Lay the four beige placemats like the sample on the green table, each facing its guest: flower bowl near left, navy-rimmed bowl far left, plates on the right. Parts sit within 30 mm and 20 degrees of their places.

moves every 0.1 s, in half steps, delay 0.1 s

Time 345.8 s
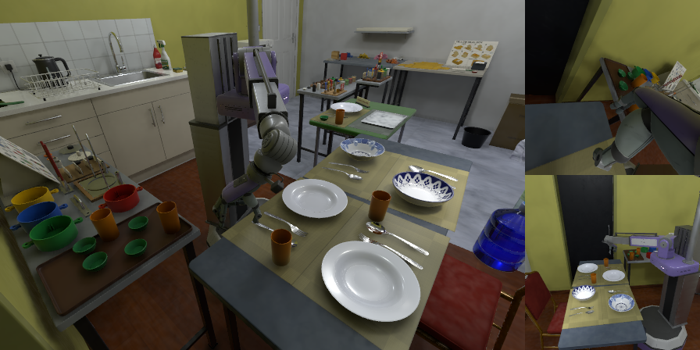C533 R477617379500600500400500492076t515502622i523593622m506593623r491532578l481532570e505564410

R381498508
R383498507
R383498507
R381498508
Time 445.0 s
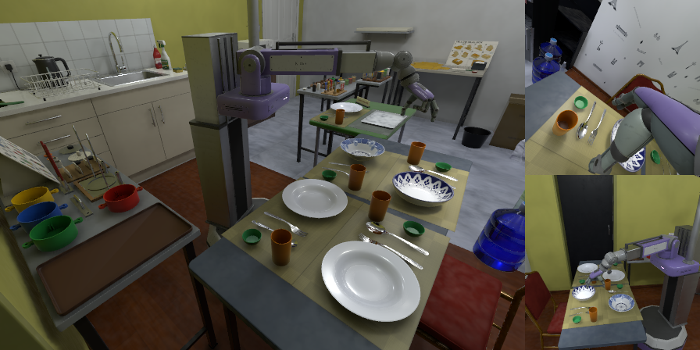C533 R658595508500600499576500435093t515490622i524603619m507605623r491532579l482532571e609545528

hold
hold
hold
hold
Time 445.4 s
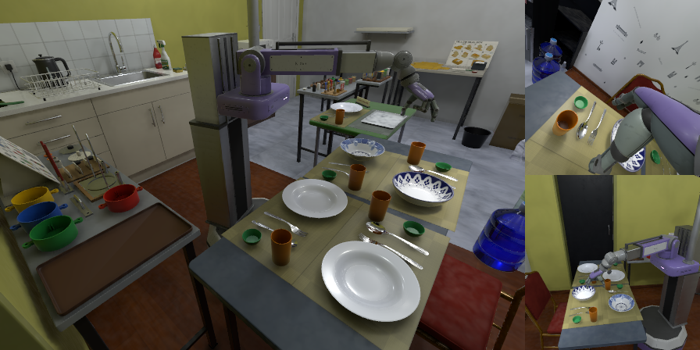C533 R658595508500600500576500435093t515490622i524603619m507605623r491532579l482532571e609545528

done
